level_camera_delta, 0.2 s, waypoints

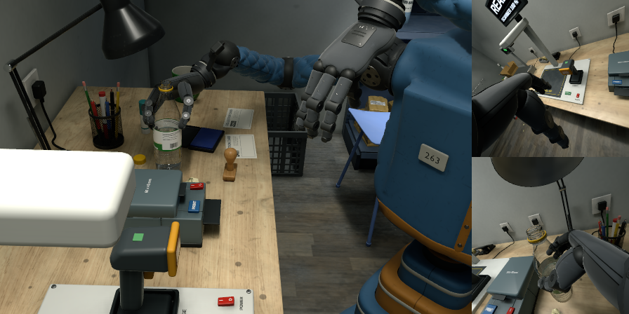R -141 507 943, -11 58 -81, -99 0 13, 52, tips 16 11 124, 26 78 125, 6 81 124, -15 78 121. L 152 325 644, 0 100 0, 72 0 70, 96, tips 17 13 122, 29 -106 123, 6 -107 125, -18 -107 121. Camera 673, 1 53 85, 100 -2 0

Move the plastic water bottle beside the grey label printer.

R539486486500486500485t504535493i498481497m500488498r500495499 L500500500500500500500
